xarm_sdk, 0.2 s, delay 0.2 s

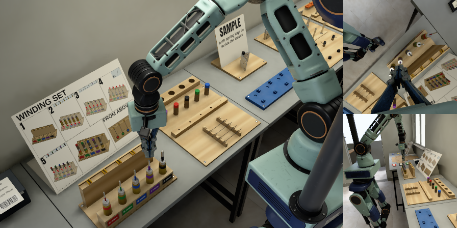R 326 341 202, 0 0 -100, 32 95 0, 0. Base. Camera -303 677 1049, 60 -39 -70, -54 -84 1
arm.set_servo_cartesian([326.1, 340.5, 202.2, 180.0, 0.1, 161.1])
arm.set_gripper_position(0)
base.move(0.0, 0.0, 0.0)

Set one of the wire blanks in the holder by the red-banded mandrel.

arm.set_servo_cartesian([291.5, 429.9, 196.8, 179.9, 0.3, 177.7])
base.move(-0.1, 0.1, 0.0)
